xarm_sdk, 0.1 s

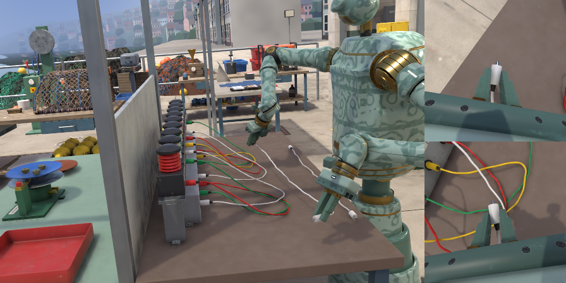R 415 -348 114, 33 -48 -82, -83 -56 0, 16. L 333 402 96, 54 20 -81, 37 -93 1, 16. Base. Camera 645 1420 593, -3 -97 -25, -100 5 -7
right.set_servo_cartesian([414.9, -347.5, 113.9, -179.7, -35.4, -56.2])
right.set_gripper_position(126)
left.set_servo_cartesian([332.6, 401.7, 95.6, 179.1, -35.6, 22.0])
left.set_gripper_position(127)
base.move(0.0, 0.0, 0.0)

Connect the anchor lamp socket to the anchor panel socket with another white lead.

right.set_servo_cartesian([414.3, -348.1, 114.0, -179.5, -35.3, -56.2])
right.set_gripper_position(0)
left.set_servo_cartesian([332.0, 401.2, 96.2, 179.2, -35.6, 22.0])
left.set_gripper_position(0)
base.move(-0.4, -0.3, 0.0)
